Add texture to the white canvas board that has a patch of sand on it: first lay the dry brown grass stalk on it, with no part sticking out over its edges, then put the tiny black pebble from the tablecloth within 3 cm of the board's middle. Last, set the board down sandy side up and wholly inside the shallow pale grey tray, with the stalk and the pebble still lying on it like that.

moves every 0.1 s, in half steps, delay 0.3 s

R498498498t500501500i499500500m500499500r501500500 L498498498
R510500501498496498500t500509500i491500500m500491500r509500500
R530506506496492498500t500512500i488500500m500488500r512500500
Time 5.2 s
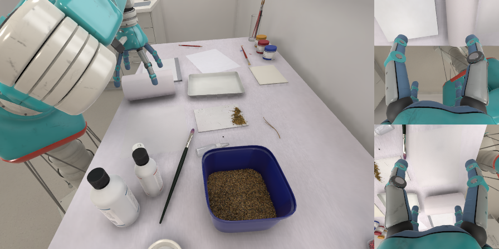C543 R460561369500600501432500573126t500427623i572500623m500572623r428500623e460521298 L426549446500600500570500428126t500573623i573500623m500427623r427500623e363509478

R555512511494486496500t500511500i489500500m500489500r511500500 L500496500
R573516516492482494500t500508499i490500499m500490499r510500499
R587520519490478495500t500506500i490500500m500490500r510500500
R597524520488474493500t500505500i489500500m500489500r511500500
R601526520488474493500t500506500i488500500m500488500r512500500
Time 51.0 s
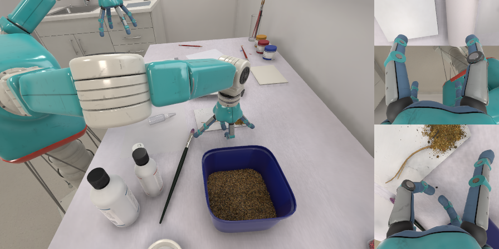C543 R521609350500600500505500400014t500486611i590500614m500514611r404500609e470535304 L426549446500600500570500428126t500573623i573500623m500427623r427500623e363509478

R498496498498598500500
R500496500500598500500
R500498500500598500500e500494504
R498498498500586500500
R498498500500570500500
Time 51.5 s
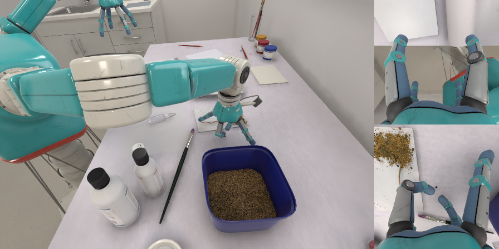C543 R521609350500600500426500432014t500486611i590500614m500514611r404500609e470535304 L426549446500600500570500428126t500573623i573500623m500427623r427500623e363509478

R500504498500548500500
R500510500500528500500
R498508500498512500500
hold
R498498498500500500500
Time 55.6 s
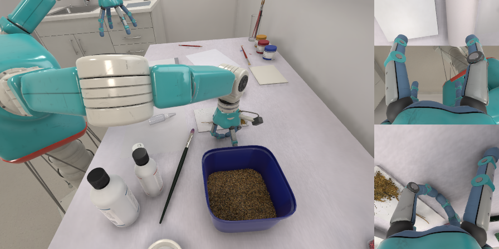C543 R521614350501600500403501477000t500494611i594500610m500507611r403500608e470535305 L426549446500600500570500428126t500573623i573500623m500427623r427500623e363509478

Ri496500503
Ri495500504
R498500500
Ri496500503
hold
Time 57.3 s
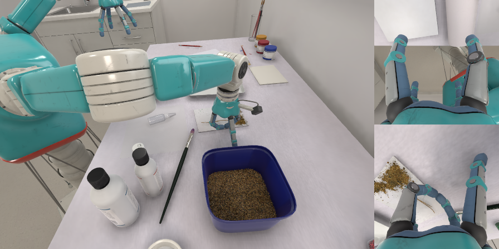C543 R521607357499600500402499479000t500494610i585500618m500507611r414500617e472534308 L426549446500600500570500428126t500573623i573500623m500427623r427500623e363509478

R496500562500508500500
R497510548
R496518532
R497520514
R498518504
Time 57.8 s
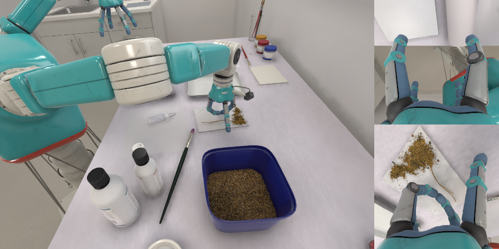C543 R520608373499600500401499485000t500494610i584500618m500507611r414500617e476535319 L426549446500600500569500428126t500573623i573500623m500427623r427500623e363509478

R500510500
hold
hold
R498496498500502500500
hold
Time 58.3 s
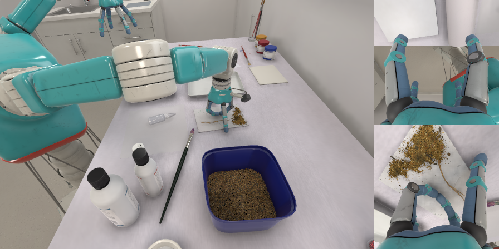C543 R520612375499600500401499485000t500494610i585500618m500507611r414500617e477537321 L426549446500600500570500428126t500573623i573500623m500427623r427500623e363509478

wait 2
R500498498
R500500498
R498502500
R498502500
hold
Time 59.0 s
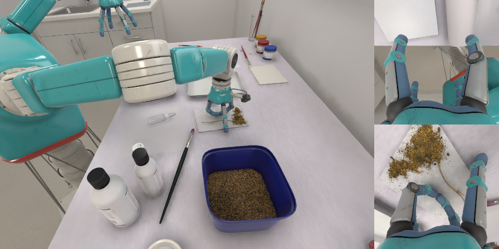C543 R520612375499600500401499486000t500494610i585500618m500507611r414500617e477537321 L426549446500600500570500428126t500573623i573500623m500427623r427500623e363509478

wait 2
Rt500501499i501500499m500497498
Rt500499500i501500500m500499500
Rt500498500m500502500
Rt500497500m500503500
Rt500496500m500505500
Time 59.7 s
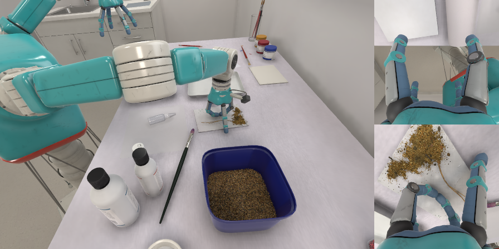C543 R520613375499600500401499486000t500494610i585500618m500507611r414500617e477537321 L426549446500600500570500428126t500573623i573500623m500427623r427500623e363509478

Rt500495500i506500496m500506500r495500496
Ri508500494r492500494
Rt500497501i508500494r493500495
Rr495500496
Ri503500497m500501501r496500497
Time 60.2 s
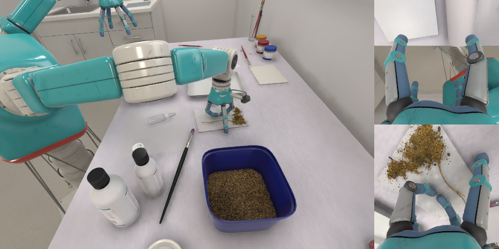C543 R520613375499600500401499486009t500489610i587500616m500511610r413500616e477537321 L426549446500600500570500428126t500573623i573500623m500427623r427500623e363509478

Ri503500497r496500496
Ri503500497
Ri502500498
Ri502500498r497500497
hold
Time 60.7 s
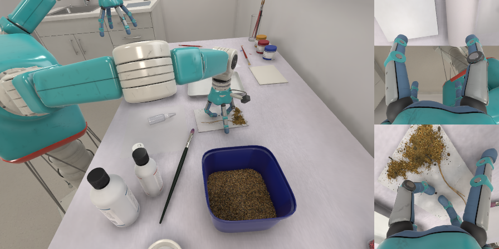C543 R520613375499600500401499486014t500487611i592500612m500514611r407500611e477537321 L426549446500600500570500428126t500573623i573500623m500427623r427500623e363509478

R500494498i502500498r497500497
R500486498
R496476498502496498500
R488472497500488498500r494500495
R482470493500478498500i504500497
R473468491500468500500r497500497
R475474491500450500500r498500498e489484481
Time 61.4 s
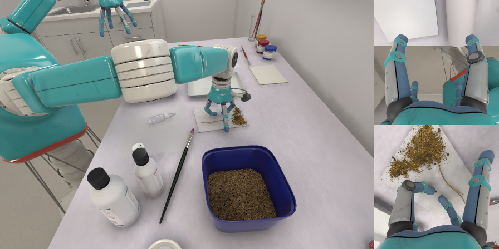C543 R519610375500600501401500484014t500487611i590500614m500514611r408500612e477536320 L426549446500600500570500428126t500573623i573500623m500427623r427500623e363509478

R486486497500426500500i503500497e493490490
R496496498500408500500i503500497r497500497e500502498
R500498498500398500500i503500497
R500498498500398500500i502500498
R498496500500402500500r498500498
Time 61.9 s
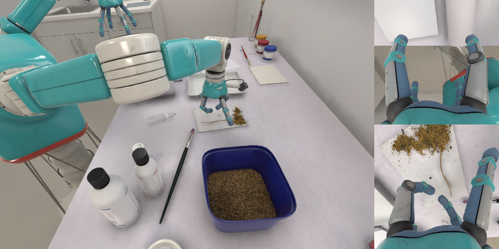C543 R515604374501600500415501447014t500487611i593500611m500514611r406500611e475533316 L426549446500600500570500428126t500573623i573500623m500427623r427500623e363509478

R498496500500412500500
R500498500502426500500i504500496e500500500
R500498498502448500500
R498496498500476500500
Rr498500498
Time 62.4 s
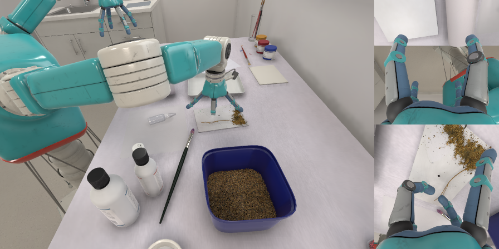C543 R515604374500600500495500400014t500487611i592500613m500514611r406500611e475535316 L426549446500600500569500428126t500573623i573500623m500427623r427500623e363509478

hold
hold
Rt500498502m500502502r498500498
Rt500485510m500514510
Rt500466514m500536515
Rt500449510m500548511r498500498
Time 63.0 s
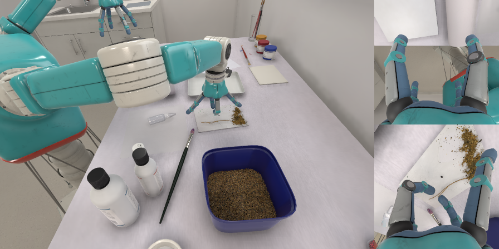C543 R515604373500600500512500401014t500487611i592500612m500514611r407500612e475535316 L426549446500600500570500428126t500573623i573500623m500427623r427500623e363509478

Rt500455503m500544503
Rt500471498m500531497r498500498
Rr498500498
hold
hold
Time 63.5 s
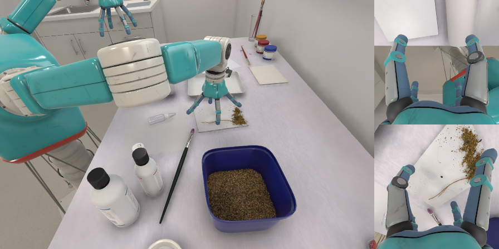C543 R515604374500600500511500401120t500432625i592500612m500565625r409500613e475535316 L426549446500600500570500428126t500573623i573500623m500427623r427500623e363509478

R500502500r496500497
R500508500
R500516500
R500520498r497500497
R500518498r497500497
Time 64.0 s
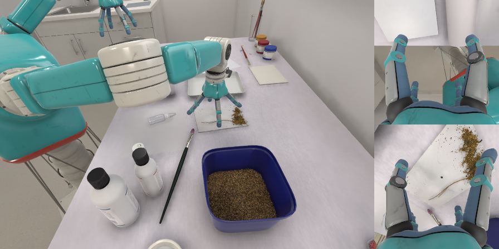C543 R515606374500600500511500401126t500428624i592500612m500572623r408500613e475535316 L426549446500600500570500428126t500573623i573500623m500427623r427500623e363509478

R500516500r497500497
R500512500r498500498
R500506500
hold
R498498498r498500498
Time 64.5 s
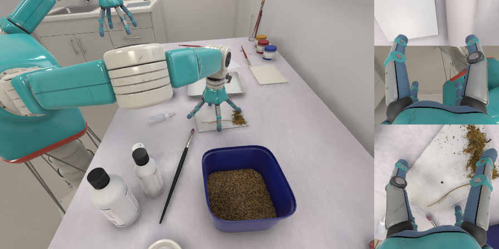C543 R515611374500600500511500401126t500428624i592500612m500572623r407500612e476537317 L426549446500600500570500428126t500573623i573500623m500427623r427500623e363509478

Rr496500496
hold
Rt500504500m500496500
Rt500505500m500495500
hold
Rt500504500m500495500
Rt500501500m500496501
Rt500503501i502500498m500494502r498500498
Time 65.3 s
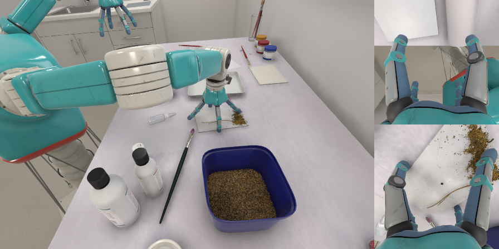C543 R515611374500600500512500401125t500431623i592500612m500569623r408500612e476537317 L426549446500600500570500428126t500573623i573500623m500427623r427500623e363509478

Rt500504501i501500500m500492502r499500499
Rt500505501i499500500m500493502r500500499
Rr499500500
Ri498500501
Ri496500503r499500499
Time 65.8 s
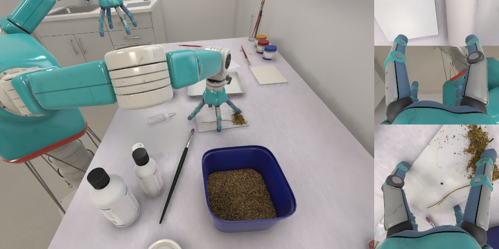C543 R515611374500600500511500401123t500432623i592500612m500568623r409500613e476537317 L426549446500600500570500428126t500573623i573500623m500427623r427500623e363509478

R500498500500502500500i497500502
R502498498500508500500i497500502r502500502
R506498496500514500500
R510498491500522500500
R511498489500528500500i499500501r500500499
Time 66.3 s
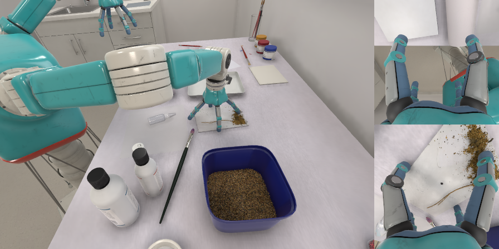C543 R515611374500600500509500400123t500432623i588500615m500568623r410500613e476537317 L426549446500600500570500428126t500573623i573500623m500427623r427500623e363509478

R513498487500532500500
R515498487500534500500
R515498487500536500500r502500501
R513500485500536500500
R509500483500536500500
